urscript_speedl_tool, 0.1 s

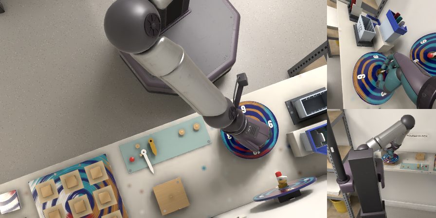R 244 1268 100, 0 100 0, 93 0 -37, 7, tips 18 31 106, 18 62 108, 7 44 67, -10 40 59, -21 40 54. Base. Camera 1320, 1 99 13, 100 -1 0

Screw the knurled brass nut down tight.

speedl(in_tool([-0.002, -0.006, -0.001, 0.00, 0.00, 1.55]), a=5)
rq_move(255)
set_thumb([0.000, 0.000, 0.000])
set_index([0.000, 0.000, 0.000])
set_middle([0.000, 0.000, -0.019])
set_ring([0.001, 0.009, -0.008])
set_little([-0.004, 0.011, -0.013])
set_base([0.000, 0.000, 0.00])
